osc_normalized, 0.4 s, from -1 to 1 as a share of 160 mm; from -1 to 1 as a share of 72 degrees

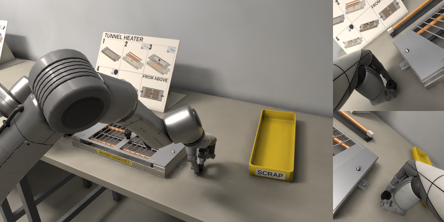R 618 -502 14, 0 0 -100, 100 -5 0, 9, tips 16 33 134, 17 68 135, 7 48 68, -11 47 60. L 610 25 14, 0 0 -100, -100 5 0, 10, tips 15 -31 134, 17 -68 136, 7 -49 68, -11 -46 61. Base. Camera -92 -833 605, 76 46 -46, 49 -87 -6

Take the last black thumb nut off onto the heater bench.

[0.000, 0.000, 0.000, 0.000, 0.000, 0.000, 0.80, 0.000, -0.088, 0.025, -0.011, 0.094, 0.027, 0.000, 0.000, 0.000, 0.000, 0.000, 0.000, 0.000, 0.000, 0.000, 0.000, 0.000, 0.000, 0.77, 0.000, 0.045, 0.007, -0.007, -0.052, 0.009, 0.000, 0.001, -0.008, 0.000, 0.000, -0.007, 0.000, 0.000, 0.000]
